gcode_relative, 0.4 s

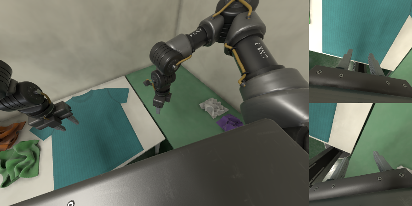R 401 -142 232, 0 0 -100, 80 -60 0, 70. L 402 293 272, 0 0 -100, 31 -95 -1, 45. Base. Camera 118 -20 711, 54 -17 -83, -29 -96 0

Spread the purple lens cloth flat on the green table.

T2 G91 G1 X0.4 Y-0.8 Z0.0
M100 (base) 0.0 0.0 -11.8
